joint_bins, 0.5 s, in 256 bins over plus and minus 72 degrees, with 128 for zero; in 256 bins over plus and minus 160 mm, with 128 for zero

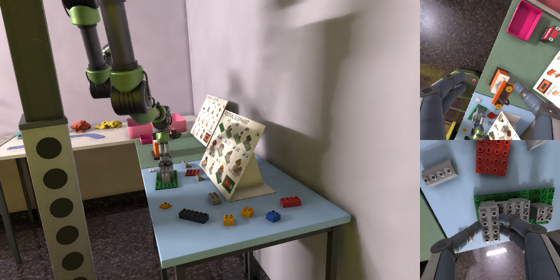R joints -57 5 73 10 -42 163, 324 171 71, -2 -4 -100, -37 -93 4, 25, tips 0 -21 144, 12 21 147, -12 21 146. L joints 66 13 113 35 -102 134, 324 613 363, 0 0 -100, 100 8 0, 84, tips 0 51 146, 12 -50 147, -12 -50 147. Torso joints 830. Base. Camera -111 -1032 492, 47 84 -26, 86 -50 -6

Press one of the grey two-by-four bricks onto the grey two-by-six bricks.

128 131 119 128 132 128 21 128 127 129 128 128 128 128 127 128 128 128 127 128 128 128 171 128 128 128 128 128 128 128 128 128 128 128 128 128
